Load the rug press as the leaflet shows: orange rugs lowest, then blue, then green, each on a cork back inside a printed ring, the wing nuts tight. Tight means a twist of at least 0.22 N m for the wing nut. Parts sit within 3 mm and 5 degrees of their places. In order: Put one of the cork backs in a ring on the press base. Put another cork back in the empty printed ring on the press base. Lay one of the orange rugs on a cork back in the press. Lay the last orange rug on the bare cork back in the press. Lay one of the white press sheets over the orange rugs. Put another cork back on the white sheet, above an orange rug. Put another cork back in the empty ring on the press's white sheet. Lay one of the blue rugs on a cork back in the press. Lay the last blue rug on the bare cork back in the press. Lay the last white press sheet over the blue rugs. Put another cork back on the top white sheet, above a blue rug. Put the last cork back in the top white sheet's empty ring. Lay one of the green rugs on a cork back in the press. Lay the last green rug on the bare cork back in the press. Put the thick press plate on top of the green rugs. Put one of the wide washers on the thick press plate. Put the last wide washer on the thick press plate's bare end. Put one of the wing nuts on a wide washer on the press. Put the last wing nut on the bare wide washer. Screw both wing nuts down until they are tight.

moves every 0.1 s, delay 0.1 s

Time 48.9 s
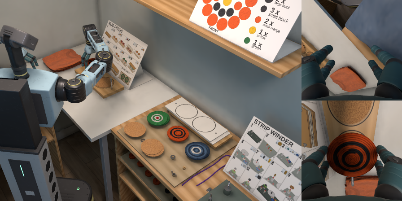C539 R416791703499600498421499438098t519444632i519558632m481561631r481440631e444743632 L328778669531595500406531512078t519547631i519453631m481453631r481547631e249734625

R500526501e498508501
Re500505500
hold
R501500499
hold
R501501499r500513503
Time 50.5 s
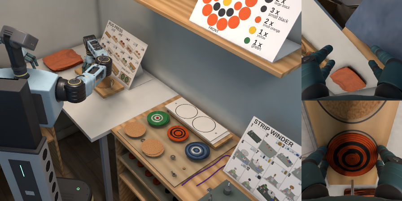C539 R415807704500600500422500438106t519439632i519562632m481565631r481436631e443751632 L328778669531595500406531512078t519547631i519453631m481453631r481547631e249734625

Ri500505499
hold
R500498499
R500496499i500500499
Ri500499500
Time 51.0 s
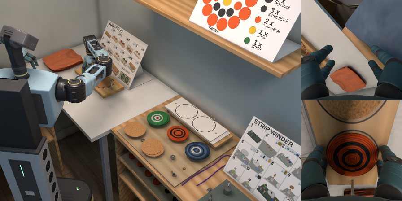C539 R415807704500600500422500438112t519433631i519567631m481566631r481433631e443750632 L328778669531595500406531512078t519547631i519453631m481453631r481547631e249734625

hold
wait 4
R501499498
hold
hold
hold
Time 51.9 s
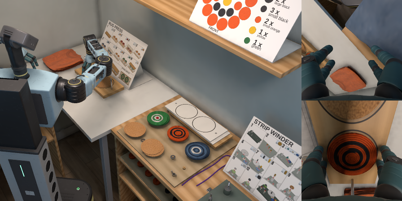C539 R415806703500600500422500438112t519433631i519566631m481566631r481433631e444750632 L328778669531595500406531512078t519547631i519453631m481453631r481547631e249734625

R501486499
R502471498
R504450494
R510439487
R525446472500505500500e534478483
R541463456500510500500
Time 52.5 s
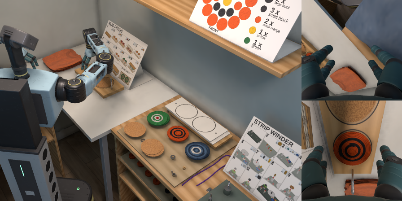C539 R417790701500600501422501438112t519433631i519566631m481566631r481433631e449743629 L328778669531595500406531512078t519547631i519453631m481453631r481547631e248734625

R553482444499513500500
R558493438498514500500
R559498437498514500500
R559500436498514500500
R558500436498514500500
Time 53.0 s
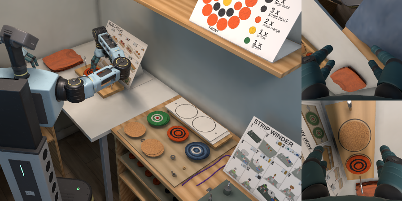C539 R440783678500600502411501454112t519433631i519566631m481566631r481434631e475743606 L328778669531595500406531512078t519547631i519453631m481453631r481547631e248734625

R558500436498514500500
R558500437498514500500
R559500437499514501500
R559500437499514500500
R558500436499513500500
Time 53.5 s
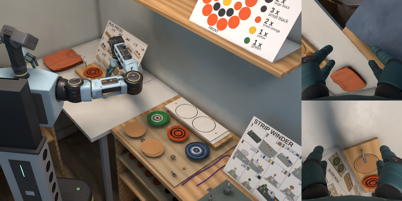C539 R465783651500600502404500474112t519433631i519566631m481566631r481434631e487742574 L328778669531595500406531512078t519547631i519453631m481453631r481547631e248734625

R558500436498513500500e499496431
R557500436498514500500e493499436
R558500437499514500500
R558500437499514500500
R558500436499514500500
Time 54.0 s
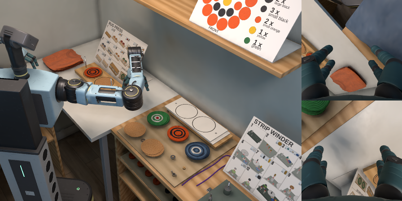C539 R488783627500600501400500492112t519433631i519566631m481566631r481434631e485741551 L328778669531595500406531512078t519547631i519453631m481453631r481547631e249734626

R558500436499514500500
R558500436499514499500e483501465
R558500436499514499500
R558500436499514499500
R558500437499514499500
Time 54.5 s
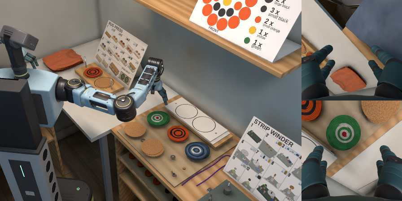C539 R516783597499600501401499514112t519433631i519566631m481566631r481434631e476741531 L328777669531595500406531512078t519547631i519453631m481453631r481547631e249734626

R558500437499516499500
R556504439499517499500
R548521446499513499500
R537538457
R523545473499503498500
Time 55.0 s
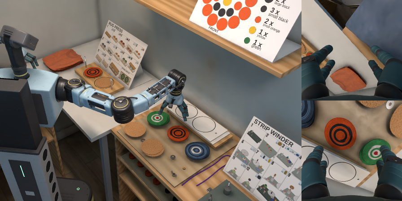C539 R539787572498600501406498535112t519433631i519566631m481566631r481434631e476741531 L328778669531595500406531512078t519547631i519453631m481453631r481547631e249734626

R511540487
R503526495e500508499
hold
hold
hold
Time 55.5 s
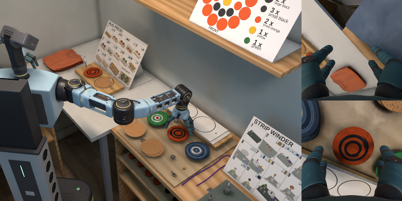C539 R543800568500600500407500536112t519433631i519566631m481566631r481434631e476743531 L328778669531595500406531512078t519547631i519453631m481453631r481547631e249734626

hold
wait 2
R498499500
hold
hold
R498498499
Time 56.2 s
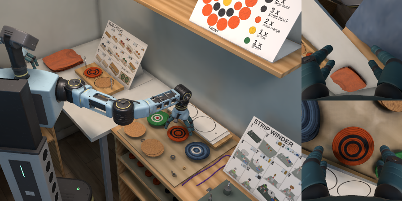C539 R543801568500600500407500536112t519433631i519566631m481566631r481434631e476743531 L328778669531595500406531512078t519547631i519453631m481453631r481547631e249734626

hold
hold
R497508498
R496517498
R496523498
R497521498
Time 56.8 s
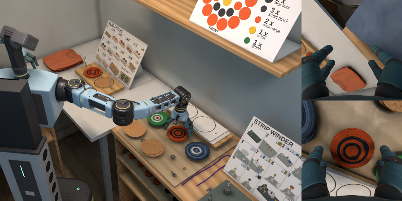C539 R542805568500600500407500536112t519433631i519566631m481566631r481434631e476744530 L328778669531595500406531512078t519547631i519453631m481453631r481547631e249734626

R498514498
hold
hold
Rt500505500i500495500m500495500r500505500
hold
Rm500495500r500505500
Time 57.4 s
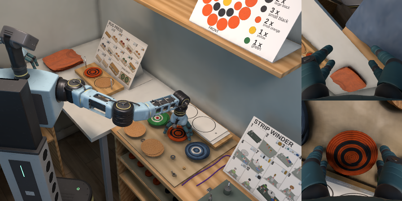C539 R542809567500600500407500536112t519436632i519564631m481564631r481436631e476745530 L328778669531595500406531512078t519547631i519453631m481453631r481547631e249734626

Rt500503500i500496500m500496500r500504500
Rt500504500i500496500m500495500r500504500
Ri500495500m500500499r500502500
Rt500501500i500497501m500497501r500503501
Rt500504501i500492502m500490502r500509502
Rt500505502i500489503m500487503r500512503
Rt500506502
R498498499m500490503
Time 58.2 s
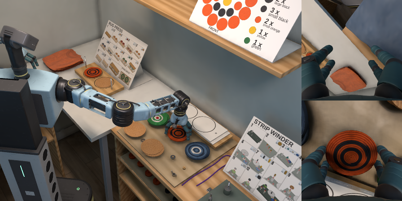C539 R542809567500600500407500536102t519440632i519558632m481559631r481440631e476745530 L328778669531595500406531512078t519547631i519453631m481453631r481547631e249734626

R498491499i500491502
R499482499
R499476499
R499476499
R499483500
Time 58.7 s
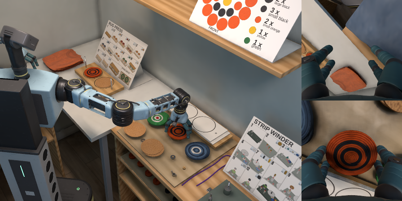C539 R542803567500600500407500536102t519441632i519559632m481559632r481441631e475743529 L328778669531595500406531512078t519547631i519453631m481453631r481547631e249734626

hold
hold
hold
R499485499
R497470500
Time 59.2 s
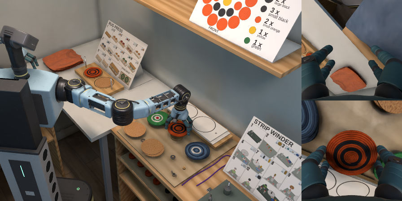C539 R542800567500600500407500536102t519441632i519559632m481559632r481441631e475743530 L328778669531595500406531512078t519547631i519453631m481453631r481547631e249734626

R490456508
R482452517e499494499
R471462528499494500500
R463477537499488500500
R457490544500485501500
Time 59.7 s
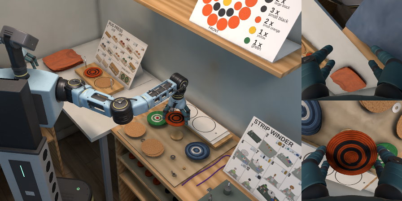C539 R536784574501600500406501533102t519441632i519559632m481559632r481441632e474740529 L328778669531595500406531512078t519547631i519453631m481453631r481547631e249734626

R453496548500485501500
R450499549500486501500
R449500550500486501500
R449500550501486501500
R449500551501486501500e512505519
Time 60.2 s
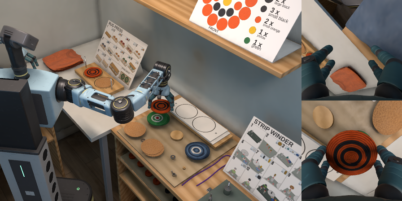C539 R516782595501600499401501512102t519441632i519559632m481559632r481441632e476740532 L328778669531595500406531512078t519547631i519453631m481453631r481547631e249734626

R449500551501486501500
R449499551501486501500
R449499550501486501500
R449499550501486501500
R449500550500486501500
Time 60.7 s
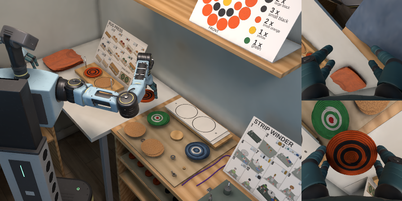C539 R495782617501600499400501492102t519441632i519559632m481559632r481441632e483741545 L328778669531595500406531512078t519547631i519453631m481453631r481547631e249734626

R449500551500486501500
R449500551500486501500
R449500550501486501500
R449500550501486501500
R449499550501486501500
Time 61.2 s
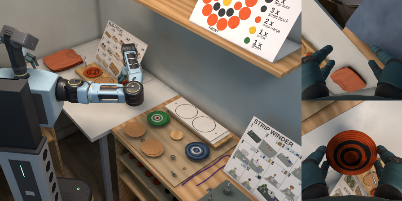C539 R473783639500600499404500471102t519441632i519559632m481559632r481441632e487742568 L328778669531595500406531512078t519547631i519453631m481453631r481547631e249734626

R449499550501486501500
R449500550501486500500
R449500550501486500500e482501563
R450500550501486500500e477500561
R452502548501485500500e473500556
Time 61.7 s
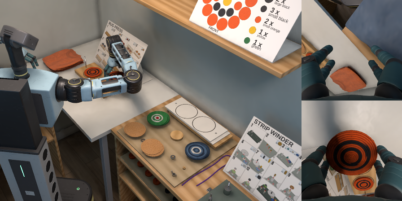C539 R454783659500600498411499454102t519441632i519559632m481559632r481441632e483744591 L328778669531595500406530512078t519547631i519453631m481453631r481547631e249734626

R456508544501485500500e472502549
R464525535502489500500e475506538
R472541526
R483547515
R492542506
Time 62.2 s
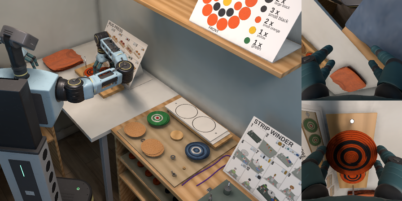C539 R436792678500600498421499438102t519441632i519559632m481559632r481441632e471747611 L328778669531595500406531512078t519547631i519453631m481453631r481547631e249734625

R498527501
R500513499
hold
hold
hold
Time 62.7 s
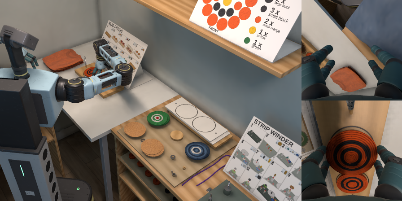C539 R435801679500600500421500438102t519441632i519559632m481559632r481441632e471749611 L328778669531595500406531512078t519547631i519453631m481453631r481547631e248734625

hold
hold
hold
R501499499
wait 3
R499506498500499500500
R499512498
R499516498
